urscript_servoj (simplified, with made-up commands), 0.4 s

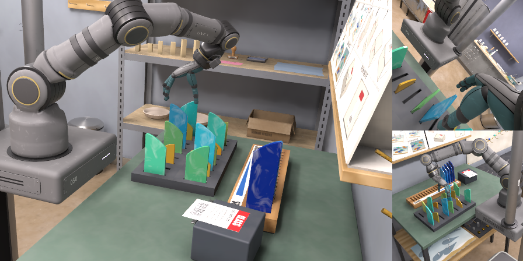R joints -9 48 55 73 -8 99 -124, 316 303 180, 0 0 -100, -99 -10 0, 74, tips 13 -4 105, 17 83 106, 3 83 106. Torso joints 582. Base. Camera 652 -805 498, -23 91 -34, 96 27 8
servoj([-0.1568, 0.8309, 0.9663, 1.2739, -0.1330, 1.7283, -2.1668])
rq_move(20)
set_thumb([0.013, -0.004, 0.105])
set_index([0.017, 0.083, 0.106])
set_middle([0.003, 0.083, 0.106])
set_torso([0.582])
set_base([0.000, 0.000, 0.0000])

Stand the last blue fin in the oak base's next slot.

servoj([-0.1909, 0.8583, 0.9613, 1.2682, -0.1657, 1.7349, -2.2018])
rq_move(18)
set_base([0.000, 0.000, -0.0002])
